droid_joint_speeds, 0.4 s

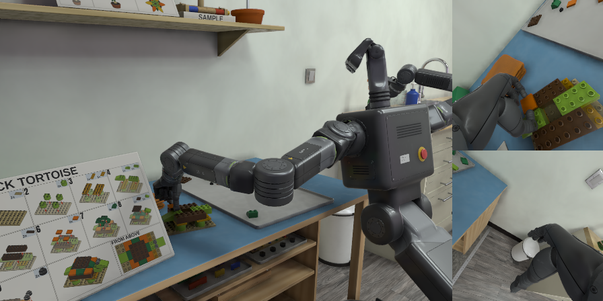R joints 68 123 -26 132 112 -66 24, 320 -387 1003, 0 0 -100, 100 0 0, 96, tips 15 -12 123, 21 106 124, 4 106 125, -13 107 122, -28 104 102. L joints 131 109 -113 90 100 -63 -33, 372 619 792, 0 0 -100, -98 18 0, 16, tips 17 -25 107, 17 -67 108, 6 -45 63, -10 -42 56, -22 -42 51. Torso joints 151. Base. Camera -658 1149 1254, 79 -57 -23, -58 -81 0

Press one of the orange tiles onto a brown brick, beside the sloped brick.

[0.00, 0.00, 0.00, 0.00, 0.00, 0.00, 0.00, 0.00, 0.000, 0.000, 0.000, 0.000, 0.000, 0.000, 0.000, 0.000, 0.000, 0.000, 0.000, 0.000, 0.000, 0.000, 0.000, -0.01, -0.01, 0.07, 0.01, -0.01, -0.06, 0.02, 0.87, 0.001, -0.009, -0.004, 0.000, 0.006, -0.003, 0.000, 0.003, 0.025, 0.001, 0.004, 0.021, 0.001, 0.005, 0.018, 0.000, 0.000, 0.000, 0.000]
